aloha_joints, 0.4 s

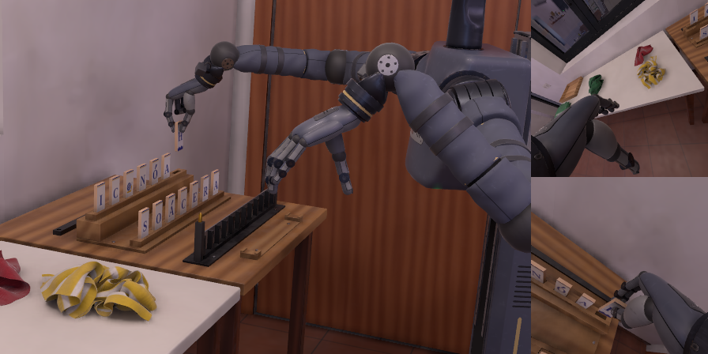R joints 78 64 -74 82 -121 65 -135, 641 -461 189, 3 0 -100, 93 -37 3, 3, tips 15 38 124, 24 56 125, 7 56 125, -9 40 60, -21 39 54. L joints -13 69 50 127 78 -97 20, 381 437 293, 0 0 -100, -100 0 0, 96, tips 15 12 123, 21 -106 124, 4 -106 125, -13 -107 122, -28 -104 102. Torso joints 649. Base. Camera 515 1777 654, -5 -97 -25, -100 3 6
[-0.226, 1.200, 0.880, 2.213, 1.367, -1.689, 0.343, 1.00, 0.015, 0.012, 0.123, 0.021, -0.106, 0.124, 0.004, -0.106, 0.125, -0.013, -0.107, 0.122, -0.028, -0.104, 0.102, 1.364, 1.110, -1.299, 1.438, -2.120, 1.129, -2.362, 0.03, 0.015, 0.038, 0.124, 0.024, 0.056, 0.125, 0.007, 0.056, 0.125, -0.009, 0.040, 0.060, -0.021, 0.039, 0.054, 0.649, 0.000, 0.000, 0.000]

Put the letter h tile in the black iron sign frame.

[-0.226, 1.200, 0.880, 2.213, 1.367, -1.689, 0.343, 1.00, 0.015, 0.012, 0.123, 0.021, -0.106, 0.124, 0.004, -0.106, 0.125, -0.013, -0.107, 0.122, -0.028, -0.104, 0.102, 1.437, 1.052, -1.280, 1.648, -2.167, 1.351, -2.168, 0.00, 0.017, 0.054, 0.118, 0.022, 0.047, 0.122, 0.006, 0.049, 0.121, -0.010, 0.042, 0.057, -0.021, 0.041, 0.052, 0.649, 0.000, 0.000, 0.000]
